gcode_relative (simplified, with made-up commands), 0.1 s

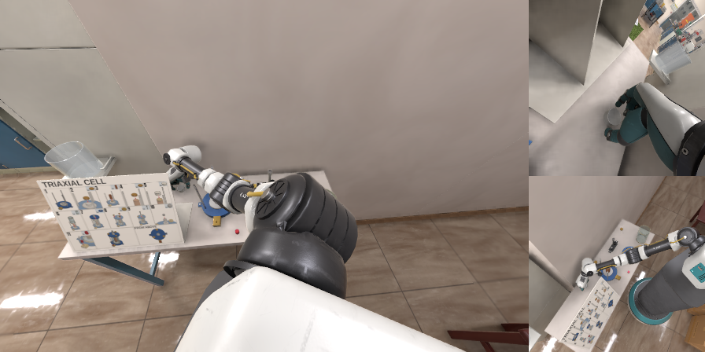R 581 -402 20, 4 -7 -100, 84 54 0, 32, tips 15 14 124, 15 79 125, 6 44 74, -10 40 66, -22 39 59. Base. Head -69 50. Camera 23 -77 714, 23 -60 -77, -93 -36 1

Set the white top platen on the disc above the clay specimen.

G4 P0
